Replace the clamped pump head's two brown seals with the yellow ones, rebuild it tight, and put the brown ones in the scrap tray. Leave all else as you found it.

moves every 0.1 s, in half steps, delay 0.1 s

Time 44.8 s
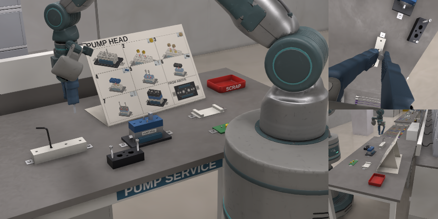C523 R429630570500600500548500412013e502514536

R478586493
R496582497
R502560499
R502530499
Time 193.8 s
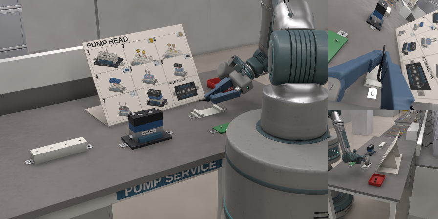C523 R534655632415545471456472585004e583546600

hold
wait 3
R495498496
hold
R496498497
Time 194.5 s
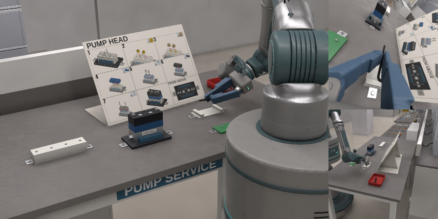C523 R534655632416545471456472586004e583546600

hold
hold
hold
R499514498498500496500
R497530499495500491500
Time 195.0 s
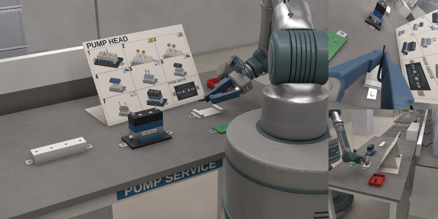C523 R534656632416545471456473586004e583546600

R497540499494500489500
R497538499496500488500
R499530498
R499520498500500496510
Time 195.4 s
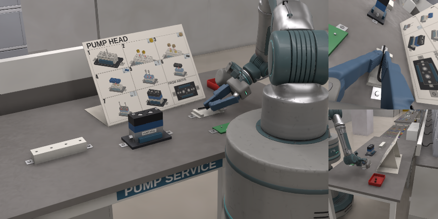C523 R534664633419550469454479586004e582550601

R499508498500500500509
R499502498500500500500
hold
hold
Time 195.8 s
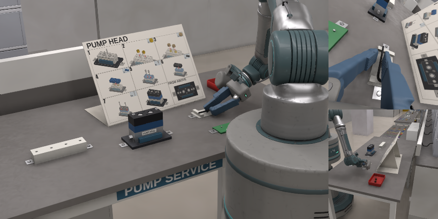C523 R534666633419550469454479586014e581552602

R498500496
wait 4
R497492499
R496478502500500500526
R496454505
R497432508500500500540
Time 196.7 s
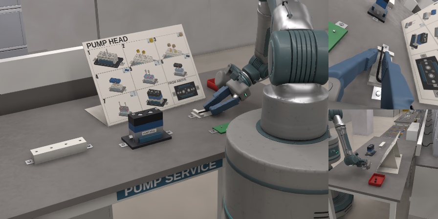C523 R534664633419550469454479586016e581551601

R503414514500500500540
R507404521500500500535
R511398526
R511402526
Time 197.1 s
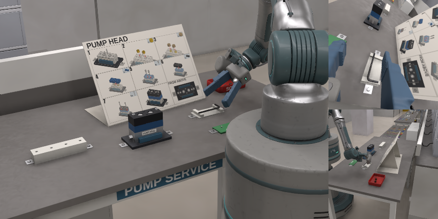C523 R534649636419550469454480587089e581540598

R508418520
R505440513
R501466506
hold
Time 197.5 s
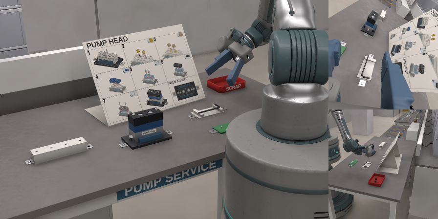C523 R536633641419550469454480586090e582532594

hold
hold
hold
hold
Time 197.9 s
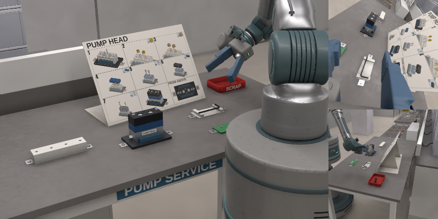C523 R536631642419550469454480586090e582532593

hold
hold
hold
hold
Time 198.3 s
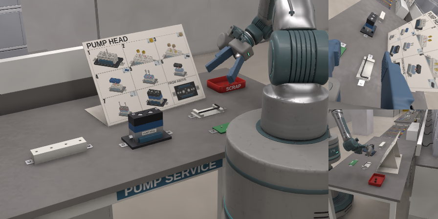C523 R536631642419550469454480586090e582532593

hold
hold
hold
hold
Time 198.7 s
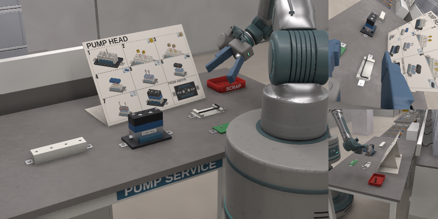C523 R536631642419550469454480586090e582532593

done
